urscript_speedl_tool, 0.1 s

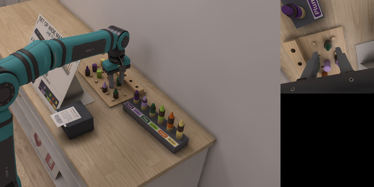R -63 872 1085, 0 100 -1, -84 0 -55, 38. Base. Camera 971, 3 65 76, 100 -5 0

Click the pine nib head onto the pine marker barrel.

speedl(in_tool([0.000, 0.000, 0.000, 0.00, 0.00, 0.00]), a=5)
rq_move(166)
set_base([0.000, 0.000, 0.00])
